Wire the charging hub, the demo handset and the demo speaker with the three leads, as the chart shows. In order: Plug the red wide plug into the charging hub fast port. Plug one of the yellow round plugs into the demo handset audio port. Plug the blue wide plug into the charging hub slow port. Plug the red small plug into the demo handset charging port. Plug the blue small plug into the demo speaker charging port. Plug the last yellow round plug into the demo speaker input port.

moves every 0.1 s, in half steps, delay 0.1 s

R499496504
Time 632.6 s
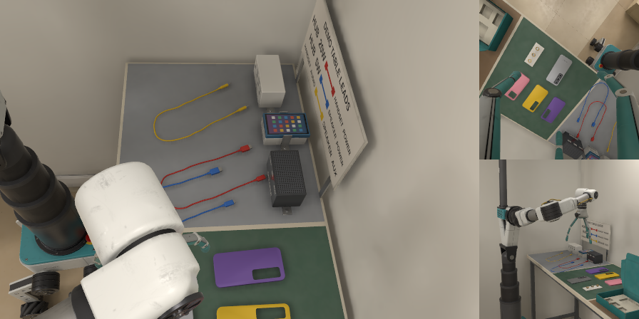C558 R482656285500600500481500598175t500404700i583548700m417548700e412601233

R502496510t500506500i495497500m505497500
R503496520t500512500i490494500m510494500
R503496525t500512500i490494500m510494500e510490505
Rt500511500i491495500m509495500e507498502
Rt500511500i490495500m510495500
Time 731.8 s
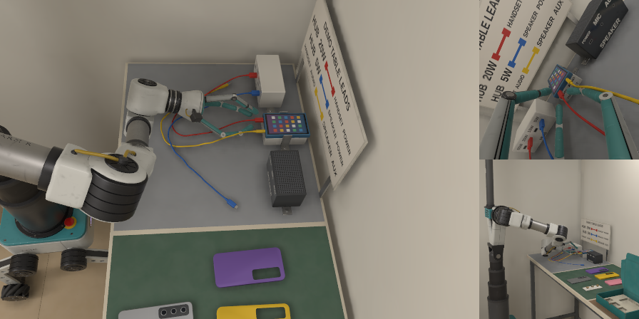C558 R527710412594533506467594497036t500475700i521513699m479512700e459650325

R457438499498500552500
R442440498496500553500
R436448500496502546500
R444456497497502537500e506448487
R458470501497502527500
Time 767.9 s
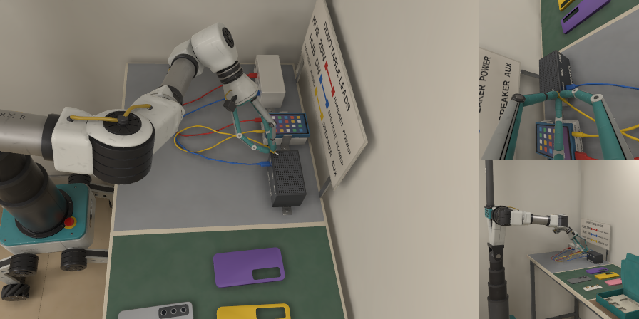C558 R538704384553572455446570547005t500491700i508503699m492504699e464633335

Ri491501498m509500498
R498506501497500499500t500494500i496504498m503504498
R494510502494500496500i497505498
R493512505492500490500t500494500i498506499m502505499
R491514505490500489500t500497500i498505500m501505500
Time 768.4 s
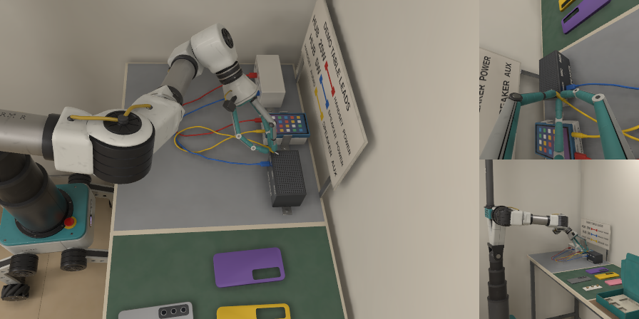C558 R538704384554570453447572546011t500485699i509506698m491505698e464633336

R491514505491500488500i499505500m501505500
R493508505492500490500m500503500
R495504504493500492500i504498501m496499501
R495502504493500492500t500502499i504497501m496498501
R495504504489500487500t500503499e499504522
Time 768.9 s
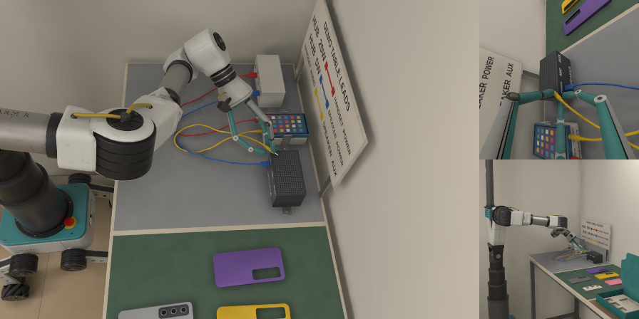C558 R538706384558564450452577542017t500482700i510509699m490509699e463635338

R495506504484500480500t500504499
R495506504478500476500i501500500
R496508506478500474500t500505499
R496508506478500476500
R495506504482500479500t500505499
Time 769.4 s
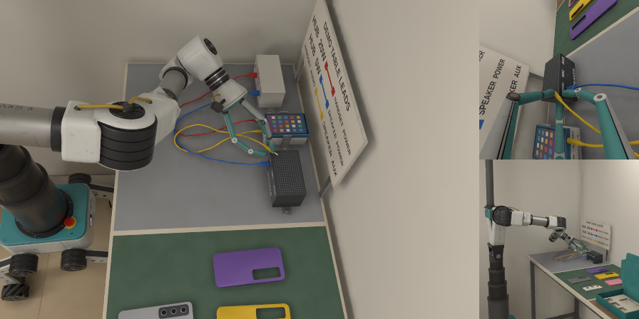C558 R538706384566548443464588532017t500483699i512507699m488507699e463638345

R495504504488498485500t500505500
Rt500506499
Rt500506499
R496500501497500499500t500506499
Rt500506499
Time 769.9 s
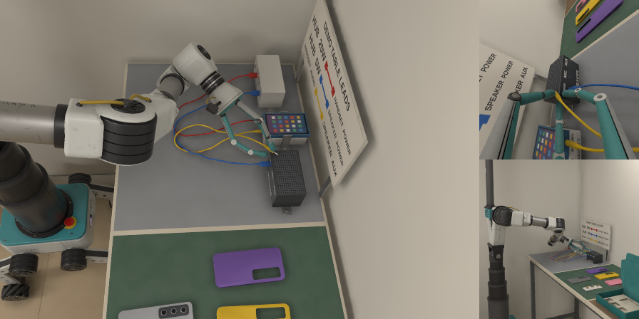C558 R538706384569541441469591527016t500484700i512507699m488507699e462640347

hold
Rt500506498
hold
Rt500504498i497498500m503498500
Rt500503499
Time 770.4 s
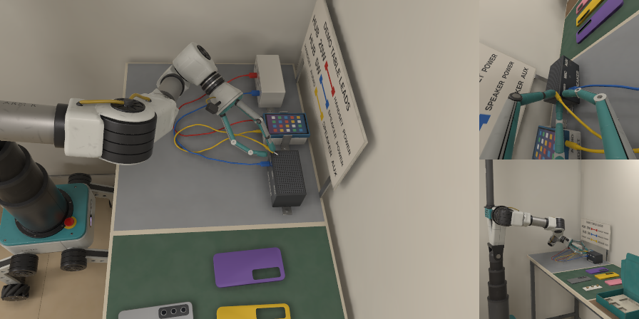C558 R538706384569540440470592526016t500485700i512507699m488507699e462640348

Rt500502499i497498500m503497500
Rt500501499i496498500m503498500
Rm503498500
Ri496498500m504498500
Rt500501500i496498500m504498500
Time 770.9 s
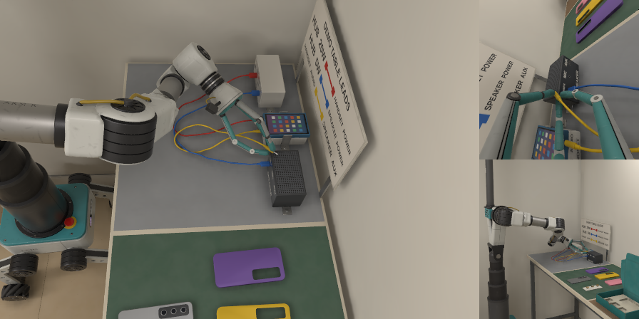C558 R538707384569540440469591526008t500483700i506504699m494504699e462640348

Ri496498500m504498500
Rt500503499i498499499m502499499
Rt500508497i495496497m506496497
Rt500510496i491494495m510495495
Rt500509497
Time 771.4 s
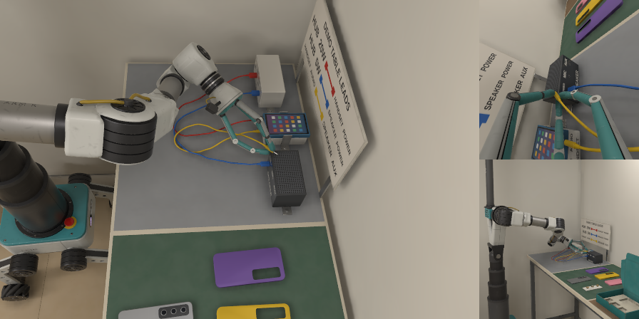C558 R538707384569541440469591526005t500484699i504503699m495502699e462640348

Rm510495496
hold
hold
R498496501i494494497m508494496
hold
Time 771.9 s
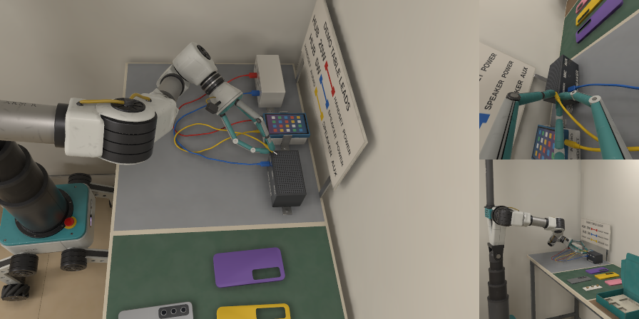C558 R538707384569541440469591526003t500484699i503503698m496503699e462640348

hold
hold
hold
hold
R496488501
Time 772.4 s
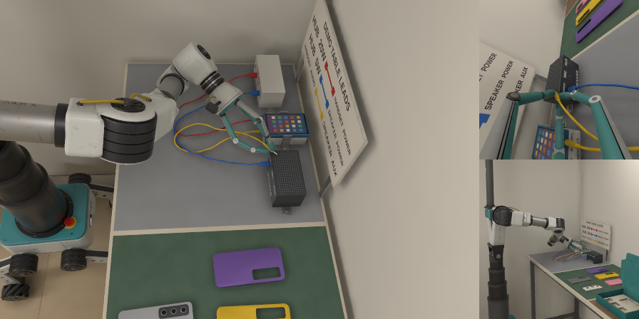C558 R538706384569541440469591526003t500484699i503503698m497503699e462640348

R494482500500498500500t500513496i489490494m513490493
R488480496499492496500t500517494i483487491m519487490
R479484490495482493500i482487491m519487490
R470490481494470489500t500517494
R462496478491462486500m520489490
